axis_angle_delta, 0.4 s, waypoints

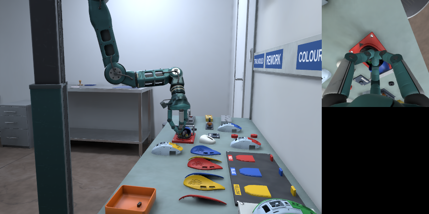R 406 -83 48, 0 0 -100, 2 100 0, 0, tips 0 -10 152, 3 2 150, -9 5 153. Base. Camera 75 -1167 325, 22 96 -15, 97 -23 0

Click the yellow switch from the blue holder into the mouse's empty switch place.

position: 0.0 0.0 -0.3; rotation: 0.03 -0.13 -0.99 0.2; thumb: 0.0 1.2 -0.7; index: -1.1 -0.6 -0.8; middle: 1.6 -0.9 -1.1
base: 0.0 0.0 0.0
